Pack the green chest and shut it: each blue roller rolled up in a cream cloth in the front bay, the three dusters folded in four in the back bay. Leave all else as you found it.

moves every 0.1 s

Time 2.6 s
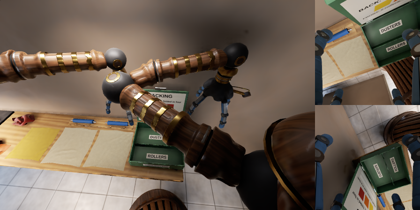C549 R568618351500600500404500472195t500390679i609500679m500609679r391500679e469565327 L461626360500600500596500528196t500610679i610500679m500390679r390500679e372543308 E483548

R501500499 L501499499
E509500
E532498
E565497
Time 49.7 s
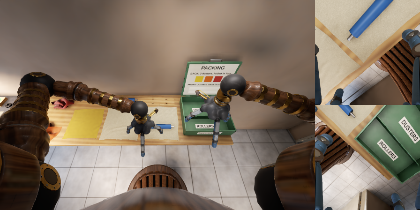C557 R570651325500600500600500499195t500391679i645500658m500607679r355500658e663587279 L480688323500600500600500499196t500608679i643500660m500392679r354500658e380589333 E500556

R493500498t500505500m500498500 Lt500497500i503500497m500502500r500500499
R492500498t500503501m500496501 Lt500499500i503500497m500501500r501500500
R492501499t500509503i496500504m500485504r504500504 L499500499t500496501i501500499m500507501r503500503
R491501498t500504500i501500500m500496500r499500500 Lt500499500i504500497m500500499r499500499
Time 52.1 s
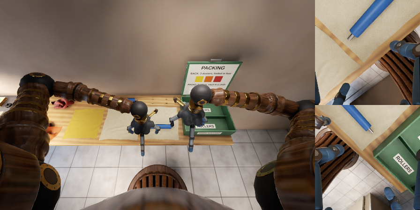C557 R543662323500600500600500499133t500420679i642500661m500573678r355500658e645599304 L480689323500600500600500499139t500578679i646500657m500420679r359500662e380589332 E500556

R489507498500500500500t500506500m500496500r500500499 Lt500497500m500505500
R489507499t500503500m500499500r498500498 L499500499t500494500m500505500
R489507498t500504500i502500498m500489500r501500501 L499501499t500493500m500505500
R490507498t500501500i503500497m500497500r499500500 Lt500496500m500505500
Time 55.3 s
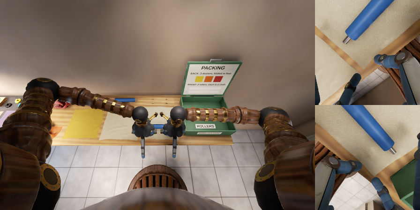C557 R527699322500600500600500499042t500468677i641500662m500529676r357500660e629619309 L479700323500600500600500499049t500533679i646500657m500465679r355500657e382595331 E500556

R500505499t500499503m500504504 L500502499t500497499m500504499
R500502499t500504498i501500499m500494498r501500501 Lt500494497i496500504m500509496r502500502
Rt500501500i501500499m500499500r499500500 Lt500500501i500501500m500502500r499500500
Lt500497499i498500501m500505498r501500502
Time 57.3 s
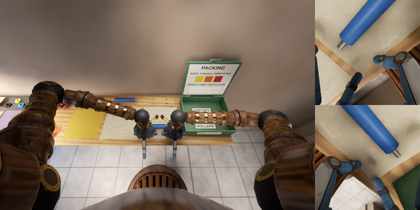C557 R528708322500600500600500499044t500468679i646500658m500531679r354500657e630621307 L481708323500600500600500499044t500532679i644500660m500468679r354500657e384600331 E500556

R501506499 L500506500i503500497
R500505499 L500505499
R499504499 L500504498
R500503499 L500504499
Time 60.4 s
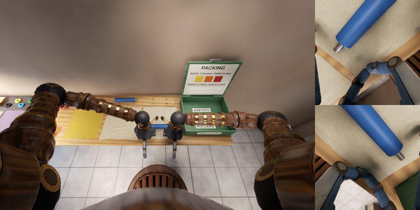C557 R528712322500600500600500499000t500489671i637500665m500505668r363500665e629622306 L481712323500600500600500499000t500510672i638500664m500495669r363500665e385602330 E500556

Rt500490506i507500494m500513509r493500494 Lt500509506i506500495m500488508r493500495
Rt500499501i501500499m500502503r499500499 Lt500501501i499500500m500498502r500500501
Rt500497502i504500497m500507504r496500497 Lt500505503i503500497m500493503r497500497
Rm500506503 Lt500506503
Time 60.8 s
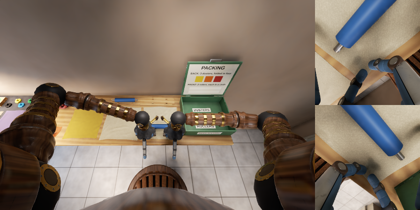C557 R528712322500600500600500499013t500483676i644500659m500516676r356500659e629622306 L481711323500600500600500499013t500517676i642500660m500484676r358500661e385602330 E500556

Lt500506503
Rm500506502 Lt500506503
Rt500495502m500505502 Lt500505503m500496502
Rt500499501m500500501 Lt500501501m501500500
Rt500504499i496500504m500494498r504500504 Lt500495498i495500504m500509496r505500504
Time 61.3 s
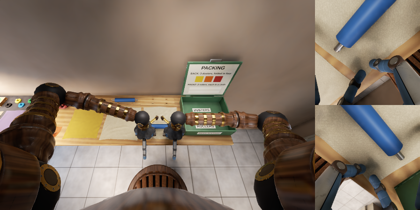C557 R528711322500600500600500499018t500481677i646500657m500519678r354500657e629622306 L481711323500600500600500499018t500518677i646500658m500481677r354500657e385602331 E500556

Rt500509496i493500506m500487493r507500506 Lt500489494i492500506m500517491r507500506
Rt500511494i493500506m500484491r507500506 Lt500489494i492500506m500517490r508500506
Rt500511494i492500506m500485491r508500506 Lt500488493i492500506m500517489r508500506
Rt500506497i492500506m500491495r508500506 Lt500508506i507500495m500488508r494500495
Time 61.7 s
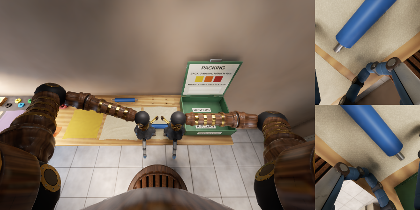C557 R528712322500600500600500499000t500491673i637500665m500506671r363500665e629622306 L481712323500600500600500499000t500509673i637500665m500494670r363500665e385602330 E500556

Rt500492505i507500494m500511507r493500494 Lt500505503i506500496m500494504r494500495
Rt500497502i505500496m500503503r495500496 Lt500508505i508500494m500488507r492500494
Rt500493504i510500492m500511506r490500492 Lt500500501i501500499m500500501r498500499
Rt500501500i502500498m500499500r498500498 Lt500502502i502500498m500496503r498500498
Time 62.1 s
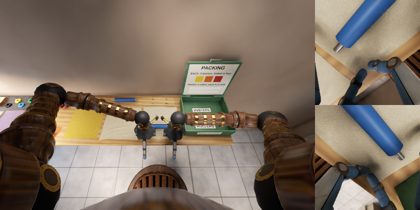C557 R528712322500600500600500499008t500486676i644500659m500513676r356500659e629622306 L481711323500600500600500499009t500514677i644500659m500486677r354500658e385602331 E500556

R499500500t500497503i504500497m500505504r496500497 Lt500499500i500500499m500502499r501500501
Rt500501500i499500500m500497499r501500500 Lt500493497i495500504m500510494r504500503
Rt500506497i494500505m500490495r506500505 Lt500490495i492500506m500514492r506500505
Rt500508496i492500506m500488493r508500506 Lt500493496i492500506m500510494r508500506
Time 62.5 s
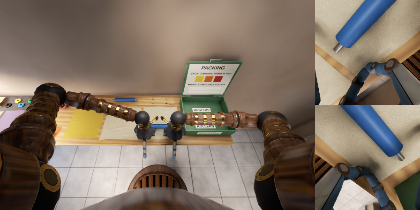C557 R528712322500600500600500499000t500490675i641500661m500508674r359500661e629622306 L481712323500600500600500499000t500508675i639500663m500493673r363500665e385602330 E500556

Rt500510494i492500506m500485491r508500506 Lt500494497i492500506m500509495r506500504
Rt500508495i492500506r508500506 Lt500507503i508500494m500491505r489500491
Rt500495503i508500494m500506504r492500494 Lt500501501i506500496m500499501r487500490
Rt500500501i505500496m500499500r495500496 Lt500494497i498500501m500508496r491500493
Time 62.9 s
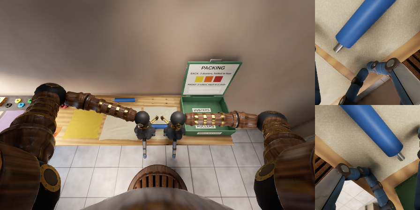C557 R528712322500600500600500499000t500490676i639500663m500508675r361500663e629622306 L481711323500600500600500499001t500511676i642500661m500490675r359500662e385602330 E500556

Rt500494504i510500492m500508505r490500492 Lt500502503i504500497m500497504r493500494
Rt500501500i502500498m500497499r498500498 Lt500501500i503500498m500500501r497500497
Rt500497503i504500496m500505504r496500496 Lt500504503i507500494m500494504r496500496
R500500499t500501500i499500500m500497499r501500500 Lt500500501i501500499m500501500r499500499
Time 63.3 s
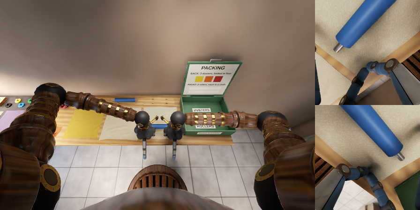C557 R528711322500600500600500499001t500490677i644500659m500510677r356500659e629622306 L481711323500600500600500499000t500510676i645500659m500490676r356500659e385602331 E500556

Rt500497503i503500498m500504503r497500498 Lt500496499i497500502m500506497r506500505
Rt500501499i500500501m500497498r500500501 Lt500493496i492500506m500512493r508500506
Rt500507496i496500504m500489493r504500504 Lt500488493i492500506m500518488r508500506
Rt500514492i493500506m500479486r507500506 L500500499t500486491i492500506m500521485r508500506
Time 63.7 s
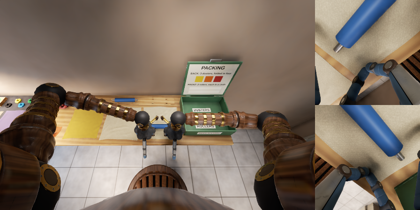C557 R528712322500600500600500499000t500492676i642500661m500507675r358500661e629622306 L481712323500600500600500499000t500507676i638500664m500493675r363500665e385602330 E500556

Rt500515490i490500508m500477484r510500508 Lt500503503i508500494m500496504r491500493
Ri492500506r508500506 Lt500501503m500498504
Rt500499503i510500492m500502504r490500492 Lt500500503m500499503
L500501499t500498502m500502502
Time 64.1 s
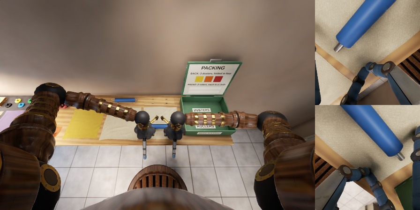C557 R528711322500600500600500499000t500492677i636500666m500508677r364500666e629622306 L481711323500600500600500499000t500507678i646500658m500492678r354500658e385602331 E500556

Rt500500503m500500503 Lt500497501m500504503
Rt500503501m500496503 Lt500495501m500505502
Rt500504501m500495502 Lt500492499m500508499
Rt500506500m500494500 Lt500486492i497500502m500517491r503500502
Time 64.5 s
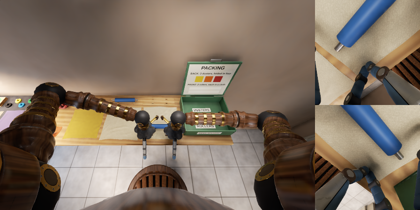C557 R528711323500600500600500499000t500492681i644500660m500506681r356500660e629622307 L481710324500600500600500499000t500507682i646500658m500494682r354500658e385601331 E500556

Rt500511495i501500499m500487494r499500499 Lt500478486i493500506m500530482r507500506
Rt500518488i497500502m500474485r503500502 Lt500474482i493500506m500536476r508500506
Rt500525482i493500506m500464476r507500506 Lt500473483i492500506r508500506
Rt500525483i492500506r508500506 Li492500506r508500506
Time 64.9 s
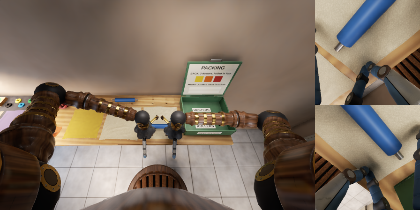C557 R528710323500600500600500499000t500492681i637500665m500504681r363500665e629622307 L481710323500600500600500499000t500508682i637500665m500495682r363500665e385601331 E500556

Ri494500505r506500505 Li492500506r508500505
Ri495500504r505500504 Li492500505r508500505
Ri493500504r507500504 Li492500505r508500505
Ri496500503r504500503 Li493500504r508500505
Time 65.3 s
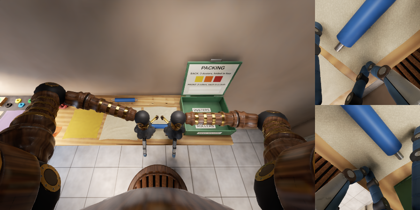C557 R528710323500600500600500499000t500492681i628500672m500504681r372500672e629622307 L481710323500600500600500499000t500508682i627500671m500495682r373500671e385601331 E500556

Li492500504r508500505
Lr509500504
Li494500503r507500503
Li494500503r505500502
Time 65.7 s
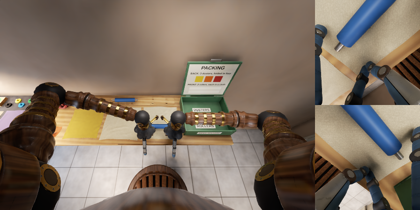C557 R528710323500600500600500499000t500492681i629500671m500504681r371500671e629622307 L481710323500600500600500499000t500508682i620500675m500495682r383500676e385601331 E500556

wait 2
L500504499
L500503499
R500503499 L500502499
L500501499
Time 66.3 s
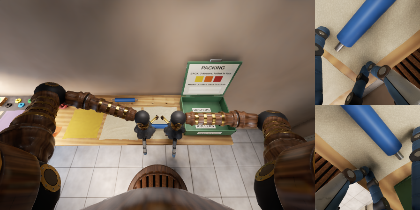C557 R528710322500600500600500499000t500492681i629500671m500504681r371500671e629622307 L481710323500600500600500499000t500508682i616500677m500495682r384500677e385601331 E500556

hold
R500503500
L500501500
R500503501 L500501501
R500503502 L500501502
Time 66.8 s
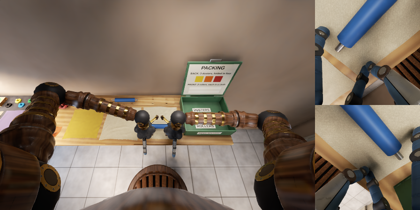C557 R528710323500600500600500499000t500492681i629500671m499504681r371500671e629622307 L481710324500600500600500499000t500508682i616500677m500495682r384500677e385601331 E500556

R500503502 L500501502
R500503503 L500501502
R500503503 L500501502
R500503503 L500501502
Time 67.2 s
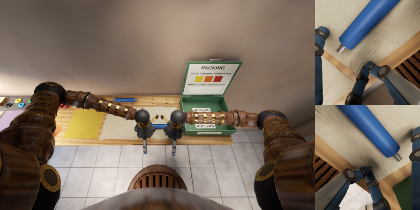C557 R528710324500600500600500499000t500492681i629500671m499504681r371500671e629621307 L481710325500600500600500499000t500508682i616500677m500495682r384500677e385601331 E500556

R500503503 L499501503
R500503503 L499501503
R500503503 L500501503
R501503503 L500501502
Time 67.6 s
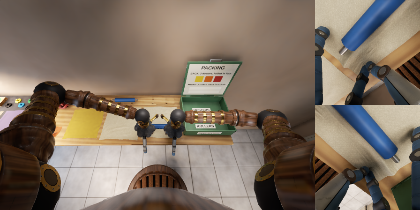C557 R528710325500600500600500499000t500492681i629500671m499504681r371500671e629621308 L481710326500600500600500499000t500508682i616500677m500495682r384500677e385600332 E500556

R501503503 L500501502
R500503502 L500501502
R500503501 L500501502
R500503501
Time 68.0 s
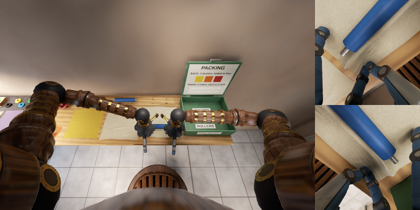C557 R528710326500600500600500499000t500492681i629500671m499504681r371500671e629621308 L481710327500600500600500499000t500508682i616500677m500495682r384500677e385600332 E500556

hold
hold
hold
R500497500e500501499 L500495500
R500490500e501499500 L499488500
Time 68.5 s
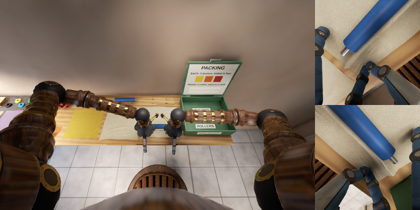C557 R528710326500600500600500499000t500491681i629500671m500504681r371500671e629621308 L481710327500600500600500499000t500508682i616500677m500495681r384500677e385600332 E500556

R500482499e501495503 L499483499
R500478499500501500500t500523485i498500501m500469480r502500501e502493504 L498480498500499500500t500475485i496500501m500531480r504500502
R499476498500505500500i499500501r501500501e501496502 L494480498500495500500i497500501m500532480r503500501
R500476498500509500500t500524485m500467479e500499499 L489480499500491500500t500495497i501500499m500501499r499500500
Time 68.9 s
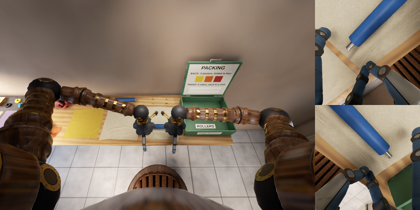C557 R528701326500600500600500496000t500491681i627500672m500504681r373500672e630619308 L480701327500600500600500502000t500508682i613500678m500495682r386500678e382595331 E500556

R500474499500511500500t500518488i505500496m500476485r495500496e500500499 L482480500500489500500t500497498i510500495m500499500r490500496e479493487
R500473499500511499500t500510494i513500491m500495497r487500491e499500500 L477480500500488500500t500497497i521500489m500500498r479500489
R499474499500511499500t500497497m500509499 L475481500500488500500t500506500i528500482m500495497r477500486
R499476499500512500500t500501498i512500490m500504498r488500490 L474483500500489500500t500498497i520500487m500501496r480500486
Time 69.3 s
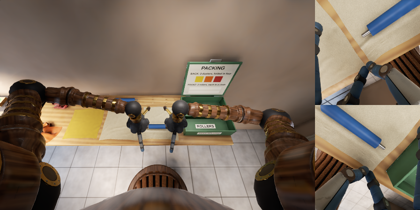C557 R528690326500600500598500479000t500490680i637500665m500506681r363500665e631619307 L471693327501600501598499520000t500509681i632500668m500492681r368500669e371591325 E500556

R500480499500512500500t500495498i509500492m500512500r491500492 L477486500499489501500t500504499i513500490m500495498r487500490
R500485500500510500500t500495500m500508499 L482489499499490501500t500504498i506500495m500494499r492500493
R500492499499506500500 L490494500500494500500m500494500
hold
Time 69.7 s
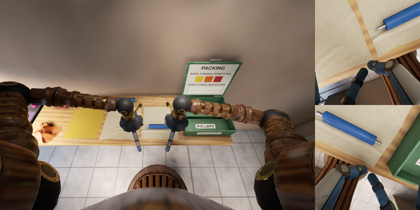C557 R528683326499600500594501465010t500485679i645500658m500515679r355500658e631620307 L463688327501600500594500533007t500514679i645500658m500487678r356500659e363588319 E500556

R501500499500500499500 Lr497500497
Rt500501500m500499500 L501500499500500501500
R500500499m500499500
hold
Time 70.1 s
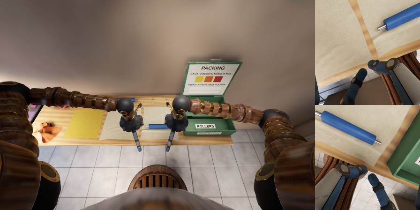C557 R528683326500600499594500465010t500485679i646500657m500515679r354500657e630620307 L463688327500600500594500533010t500515679i646500658m500486679r357500660e364588319 E500556

L500499499t500501500m500499500
Lt500514505i495500504m500486505r501500501
Lt500538510i484500512m500455510r513500509
Lt500570506i472500518m500431507r521500514
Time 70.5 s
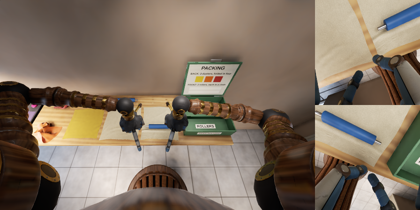C557 R528683326500600500594500465009t500486679i646500657m500515679r354500657e630620307 L463688327500600500594500533061t500540687i636500665m500460687r364500666e364588319 E500556

Lt500576496i470500517m500421496r529500516
Lt500554492m500444491r522500511
Lt500529492i489500505m500468491
Lm500488495
